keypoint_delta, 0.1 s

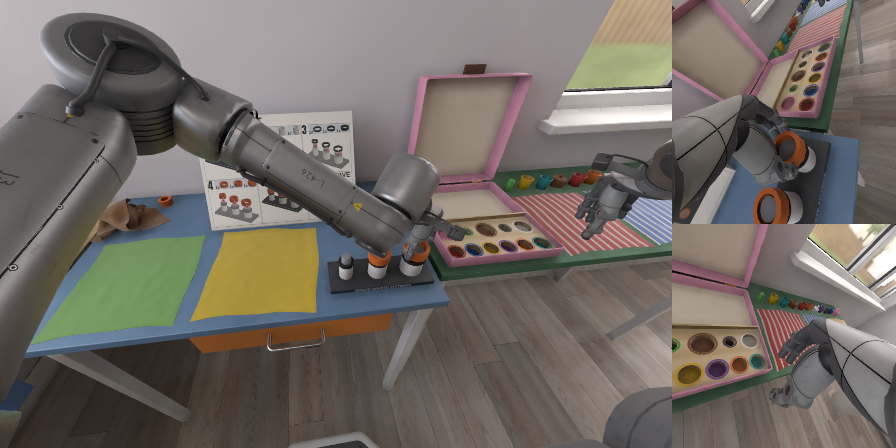R 518 343 381, 0 100 0, 60 0 80, 50, tips 13 17 134, 25 84 135, 7 84 135, -11 44 71. L 177 401 369, -1 100 0, -63 -1 -77, 48, tips 13 -17 134, 26 -81 135, 7 -83 135, -11 -47 61. Base. Head -8 42. Camera 1250, 0 67 74, 100 0 0

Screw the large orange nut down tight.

R500500500497500496503500503t500499500m501500500r500500500 L497501500498500528506500473t505453484i497525493m499525491r500500500 B500500500 E501500
